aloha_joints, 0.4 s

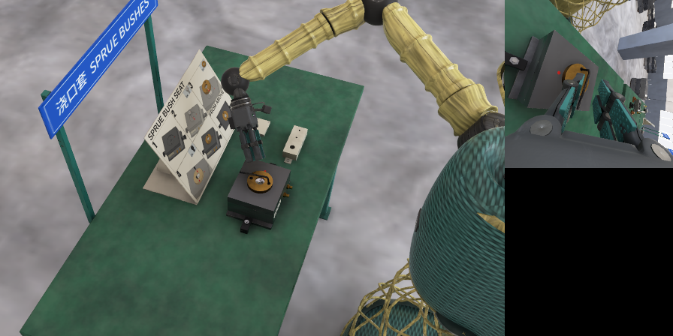R joints 109 45 54 93 -22 -73 12, 693 -155 166, -49 62 -61, 5 72 69, 27. Torso joints 655. Camera 392 901 1477, 17 -60 -78, -95 -31 2
[1.901, 0.778, 0.935, 1.624, -0.376, -1.282, 0.215, 0.24, 0.655]

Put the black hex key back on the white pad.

[1.737, 0.800, 1.032, 1.513, -0.202, -1.397, 0.046, 0.24, 0.653]
